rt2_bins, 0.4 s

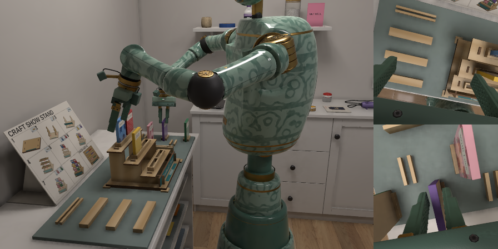R 370 -397 111, 8 28 -96, 96 -27 0, 21. L 531 186 299, 32 -9 -94, -26 -97 0, 108. Base. Camera 418 1273 636, -9 -95 -31, -99 10 -2

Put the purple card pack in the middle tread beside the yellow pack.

0 128 128 125 128 128 128 207 128 128 128 128 128 128 5 128 128 128
